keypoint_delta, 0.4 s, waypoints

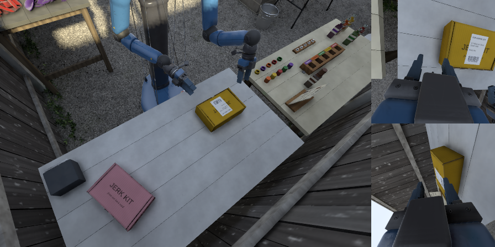R 96 762 572, 72 23 -66, -13 97 21, 50. L 393 749 658, 9 92 -38, -84 -14 -53, 50. Base. Camera 893, 7 90 43, 100 -8 0

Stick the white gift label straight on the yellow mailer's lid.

done
